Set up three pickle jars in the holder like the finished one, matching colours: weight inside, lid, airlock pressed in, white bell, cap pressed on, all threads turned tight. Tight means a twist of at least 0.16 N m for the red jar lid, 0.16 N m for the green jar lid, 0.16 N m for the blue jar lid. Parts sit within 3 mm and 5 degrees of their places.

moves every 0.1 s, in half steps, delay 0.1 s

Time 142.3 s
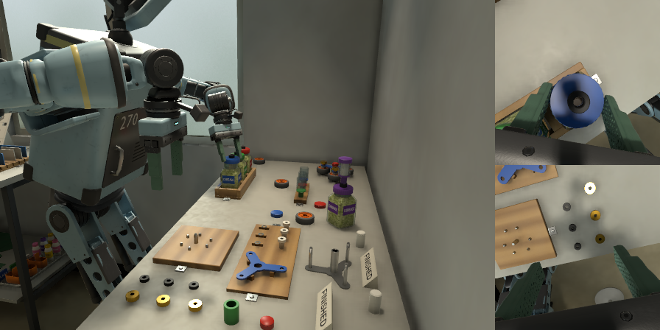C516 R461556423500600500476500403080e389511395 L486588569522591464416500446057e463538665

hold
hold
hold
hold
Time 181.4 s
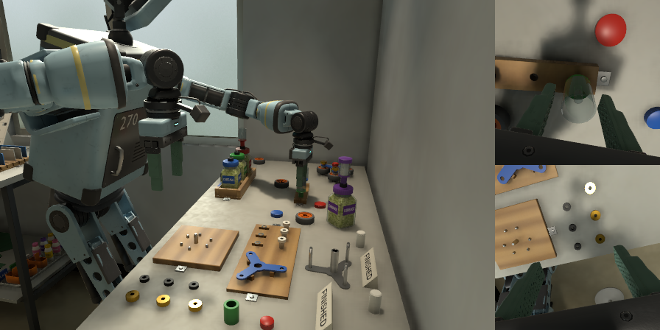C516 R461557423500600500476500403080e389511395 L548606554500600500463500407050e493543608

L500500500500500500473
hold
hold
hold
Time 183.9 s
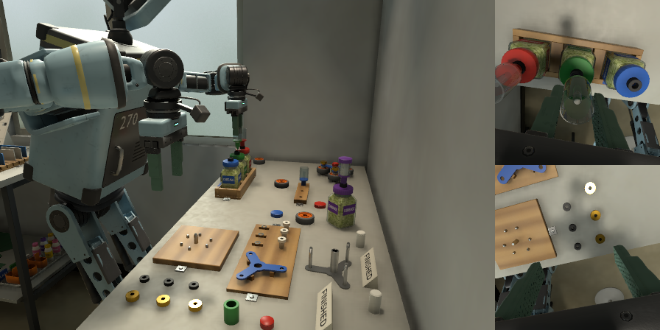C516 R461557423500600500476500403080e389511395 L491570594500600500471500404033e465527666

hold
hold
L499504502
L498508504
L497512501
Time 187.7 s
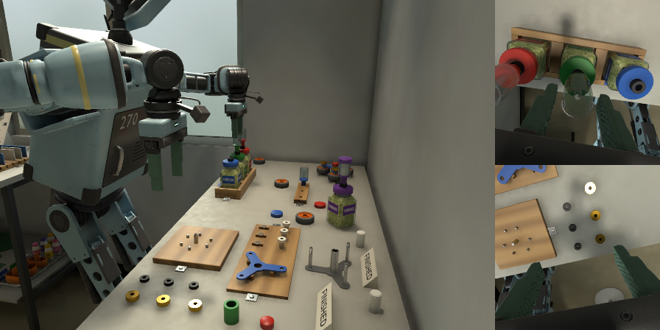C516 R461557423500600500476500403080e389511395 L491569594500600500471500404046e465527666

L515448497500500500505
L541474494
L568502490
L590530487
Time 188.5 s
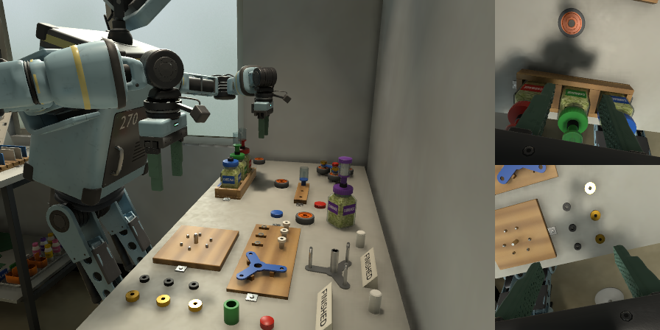C516 R461557423500600500476500403080e389510395 L521574590499600500471500404051e478532652

L602564485e536522442
L598560485
L590554486
L570542491
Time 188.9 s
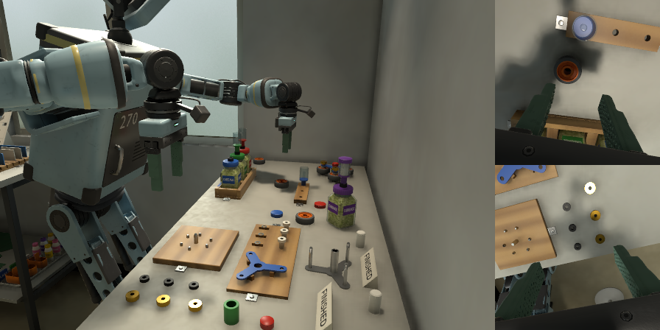C516 R461557423500600500476500403080e389510395 L542587586499600500471500404051e486536638

L547528495
R500500500 L524514497
hold
hold
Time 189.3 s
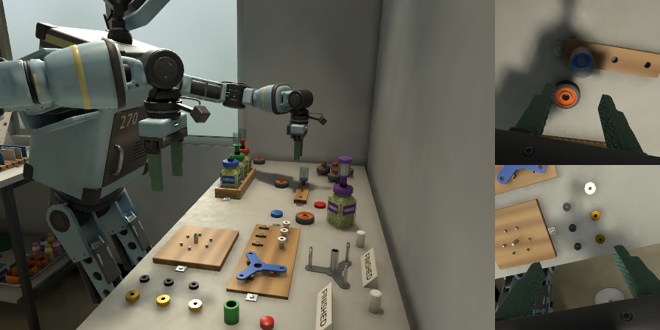C516 R461557423500600500476500403080e389510395 L549591586500600500470500404051e488537633

hold
L519520494
L534540490
L530552490
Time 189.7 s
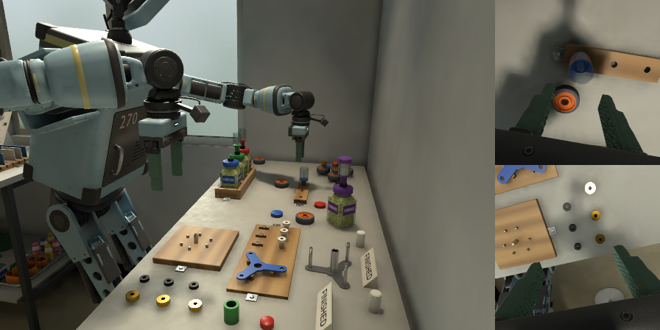C516 R461557423500600500476500403080e389510395 L551594585500600500470500404051e489538632

L518550496
L507546499
L503538499
L500522500
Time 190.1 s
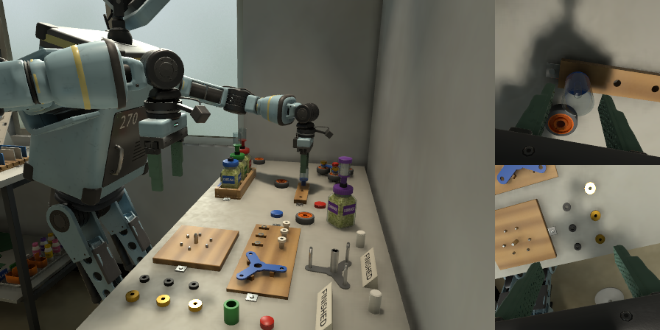C516 R461557423500600500476500403080e389510395 L555605584500600500470500404051e490542625

L500508500
hold
L500500500498500499472
hold
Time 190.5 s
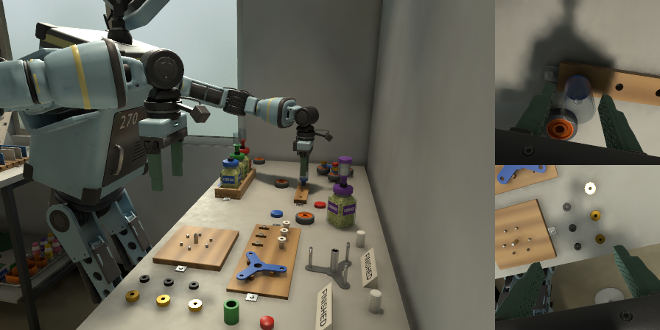C516 R461557423500600500476500403080e389510395 L555606584500600500470500405050e490543625

hold
hold
hold
hold
L497472501
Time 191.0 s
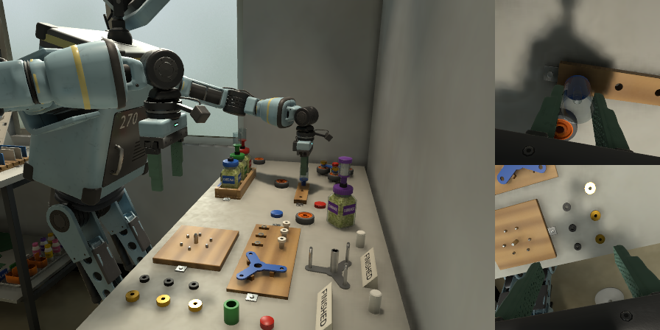C516 R461557423500600500476500403080e389510395 L555606584500600500470500404033e489543625

L492442498
L478414495e501462530
L457404492e498460539
L432406488
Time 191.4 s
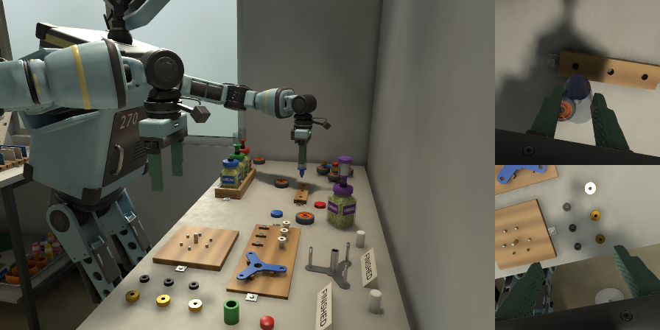C516 R461557423500600500476500403080e389510395 L550589583501600500470500404033e489536631

L408424482501500503500
L394440479
L384454477
L379460477
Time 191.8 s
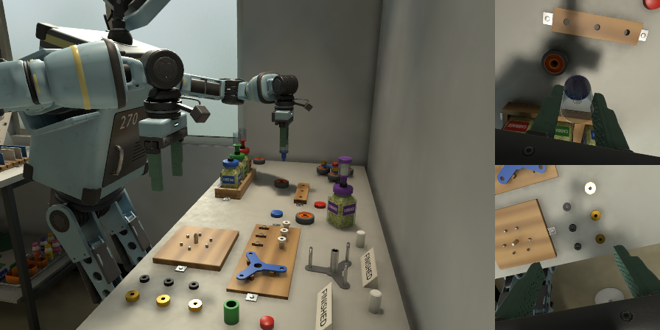C516 R461557423500600500476500403080e389511395 L528575579501600500471500404033e485534642

L381462477e486488527
L379466477e491472522
L379470477501500503500e497470514
L386480478e501484503
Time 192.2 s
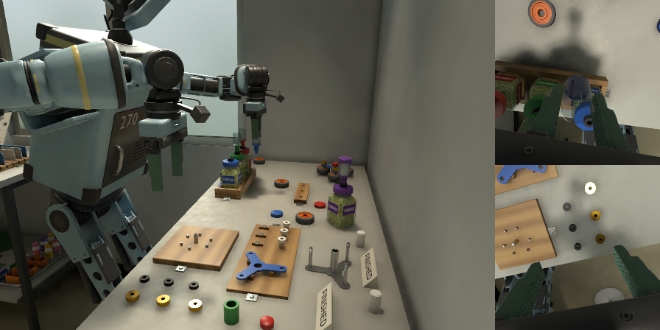C516 R461557423500600500476500403080e389511395 L502567574501600500471500404033e483529647

L400496480
L431512485
L460524491
L482518495
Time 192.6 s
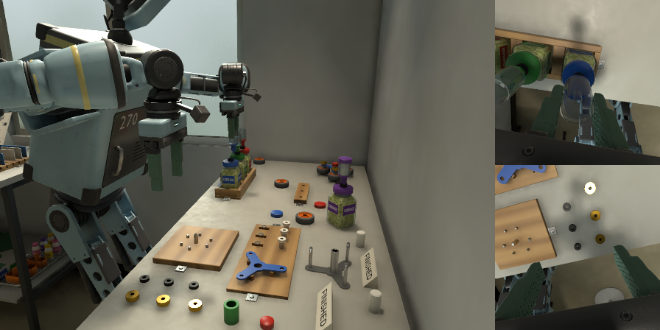C516 R461557423500600500476500403080e389511395 L486569571500600500471500404033e483530646

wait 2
L500500500
hold
L499504502
L497508501
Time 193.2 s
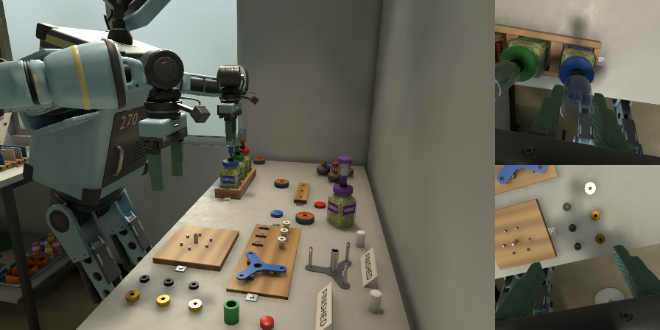C516 R461557423500600500476500403080e389511395 L486570570500600500471500404033e483531646

L497512501
L499512502
L500510500
L500510500
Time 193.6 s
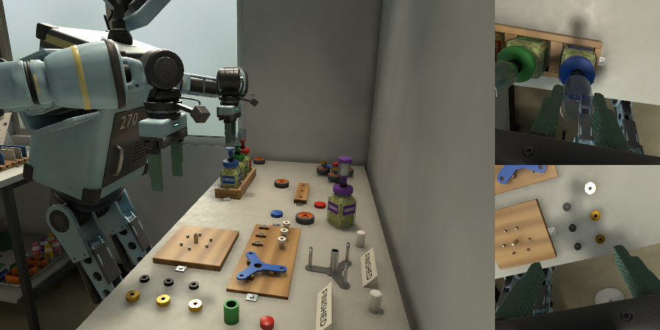C516 R461557423500600500476500403080e389511395 L485572571500600500471500404033e482532646

L500510500
L500510500
L500512500
L500512500
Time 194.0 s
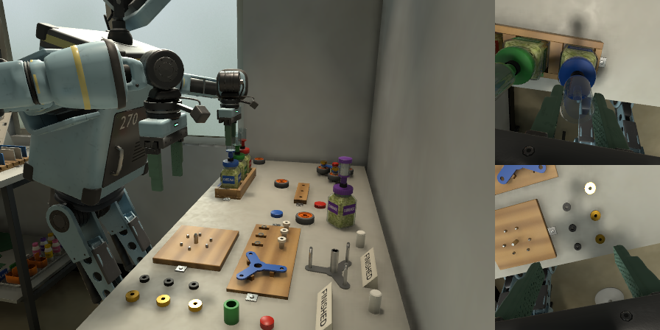C516 R461557423500600500476500403080e389511395 L485574571500600500471500404033e482533647

L500516500
L500520500
L500524500
L502528501
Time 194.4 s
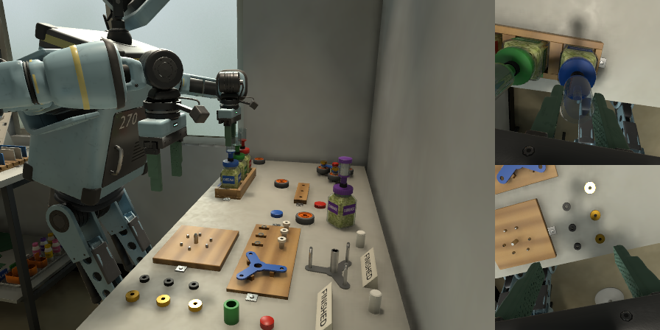C516 R461557423500600500476500403080e389511395 L485574571500600500471500404033e482533647

L502532501500500500500
L500536500
R504500500 L502502501
hold
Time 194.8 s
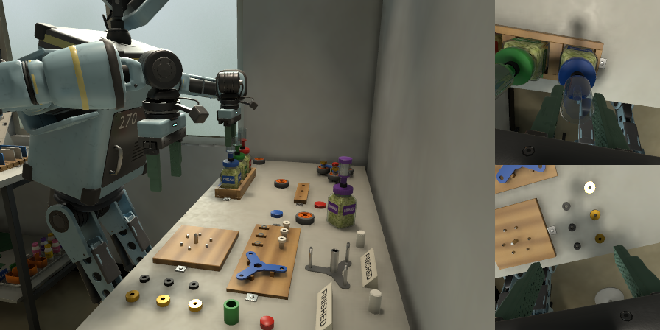C516 R460557423500600500476500403080e389511395 L485574571501600500471500404033e482533647

hold
L500502500
hold
hold
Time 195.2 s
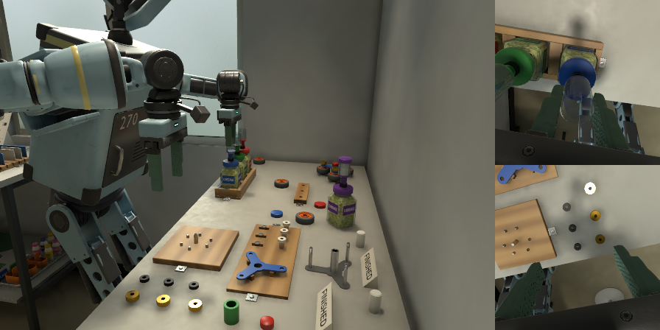C516 R461557423500600500476500403080e389511395 L485574571500600500471500404033e482533647

L500498500
L500496500
L500494500
hold
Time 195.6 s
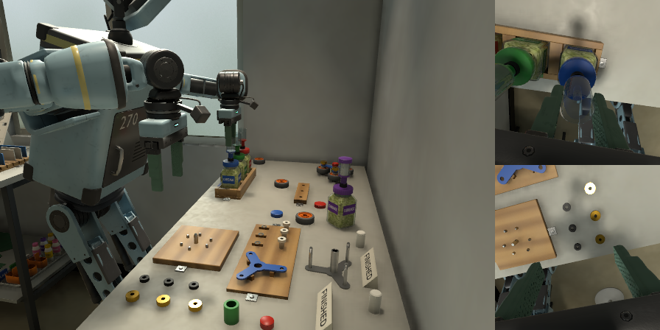C516 R461557423500600500476500403080e389511395 L485574571500600500471500404033e482533647

hold
hold
L500500500
L500504500500500500513
hold
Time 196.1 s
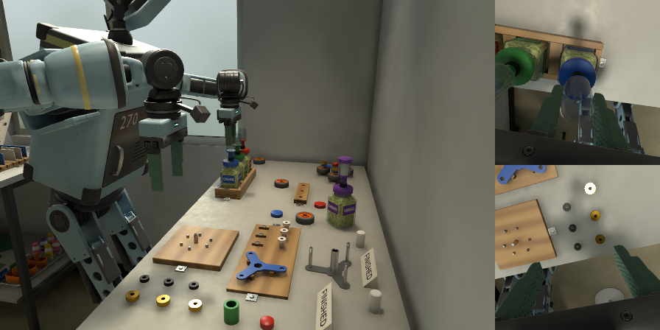C516 R461557423500600500476500403080e389511395 L485574571500600500471500404033e482533647

hold
hold
L500496500
L498476499
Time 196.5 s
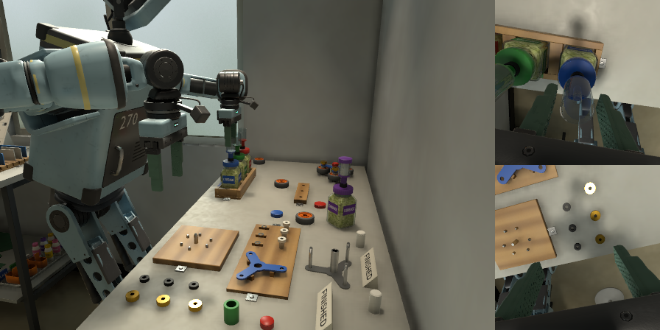C516 R461557423500600500476500403080e389511395 L485574571500600500471500404046e482533647

L498456504
L503450520e495464515
L509456545e476452542
L515466577e448458570
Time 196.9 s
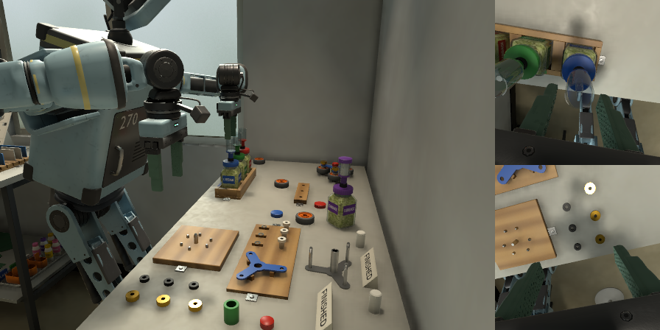C516 R461557423500600500476500403080e389510395 L486565573500600500471500404046e480526650

L518478606e421472588
L516486618e403478592
L513494624
L510498622
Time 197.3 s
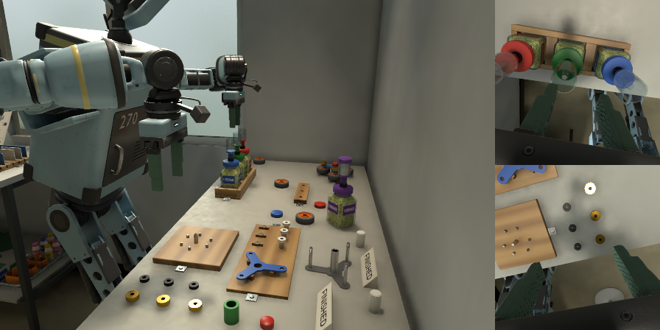C516 R461557423500600500476500403080e389510395 L489561597500600500471500404046e460520670

R500500500 L508500621
L504504623
L503508623
L499518621
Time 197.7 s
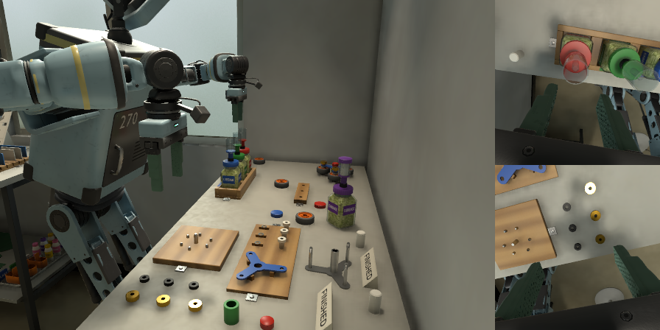C516 R461557423500600500476500403080e389510395 L491561623500600500471500404046e436514681

L496530617e409482519
L493548606
L492568595
L493590575
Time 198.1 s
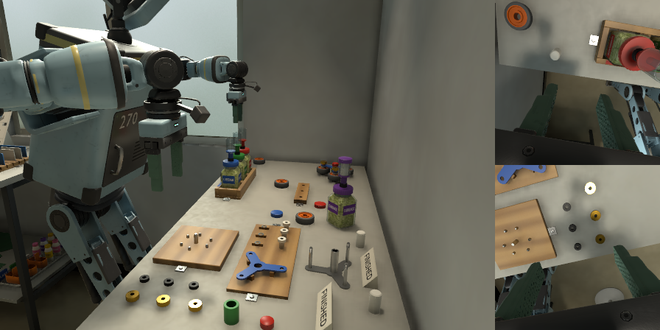C516 R461557423500600500476500403080e389510395 L489570648500600500471500404046e420510683

L496606552
L498608526
L500602509501500498500
L501580503
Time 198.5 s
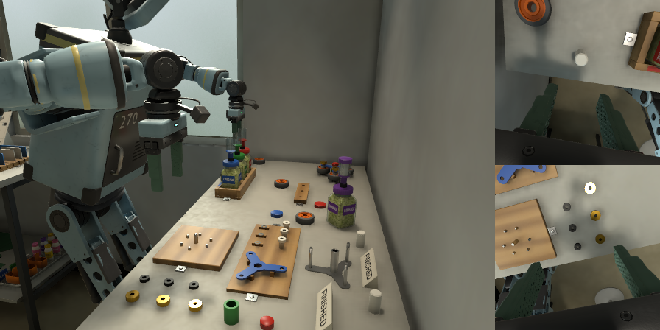C516 R461557423500600500476500403080e389510395 L488592658500600500470500405046e422511683

L500554500
L500526500
hold
hold
